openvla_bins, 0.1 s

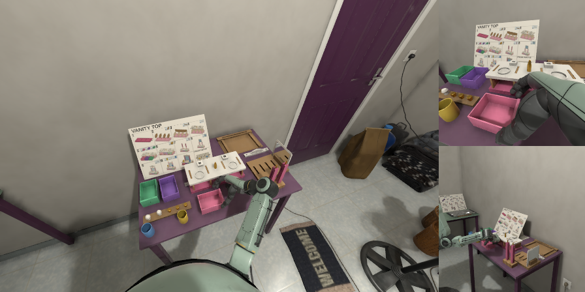R 2 243 823, -58 71 40, -32 -65 68, 95, tips 19 -1 149, 30 113 150, 8 113 150, -14 48 80. Base. Head -23 43. Camera 805, 0 -73 -69

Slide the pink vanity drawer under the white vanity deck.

128 132 132 128 128 128 209 128 128 128 128 127 128 128 127 128 128 128 128 128 128 128 128 128
